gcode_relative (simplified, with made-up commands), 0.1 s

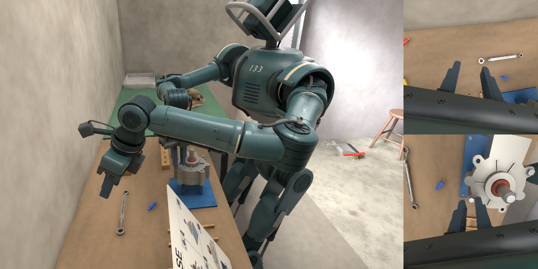R 403 107 152, -1 0 -100, -98 -18 1, 17. L 615 254 221, 35 -23 -91, -53 -85 1, 38. Base. Camera 606 782 598, -34 -83 -44, -93 37 2

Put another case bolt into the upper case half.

T1 G91 G1 X0.0 Y0.1 Z2.0
